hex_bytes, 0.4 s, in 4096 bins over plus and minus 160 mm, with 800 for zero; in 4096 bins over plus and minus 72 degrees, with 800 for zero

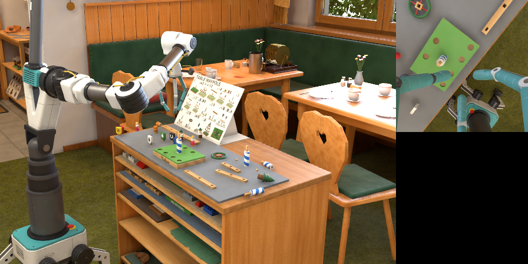R -105 610 2089, 0 100 0, -76 0 -65, 39, tips 0 -26 200, 23 13 199, -23 13 199. Base. Camera 1628, 0 32 95, 100 0 0

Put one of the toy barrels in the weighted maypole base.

800800800800800800C5980080080080080080080080080078ECD7849
